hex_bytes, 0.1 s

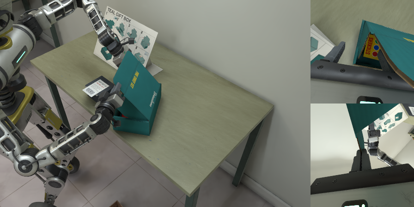R -159 776 873, 22 0 97, -77 61 18, 2. L -104 872 1098, 59 80 -13, -19 -1 -98, 87. Base. Camera 1818, 0 71 71, 100 1 0

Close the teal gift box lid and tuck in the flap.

800800800800800800FFF7F777774780F7F27E8357800800800
